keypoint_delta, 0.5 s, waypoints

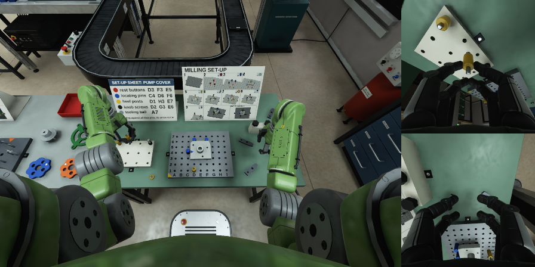R 297 695 336, 0 100 0, -4 0 -100, 34, tips 18 -25 147, 18 25 147, -18 25 146, -18 -26 146. L -348 712 381, 25 94 -22, 67 0 74, 15, tips 18 15 147, 18 -15 147, -18 -4 146, -18 7 146. Base. Head 0 60. Camera 817, 0 87 50, 100 0 0

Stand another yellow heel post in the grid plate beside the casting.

R501500500500500495500500504t500499500i500500500m500501500r500500500 L648474484472499465482499498t500487494i500520492m500519489r500481490 B500500500 E500500
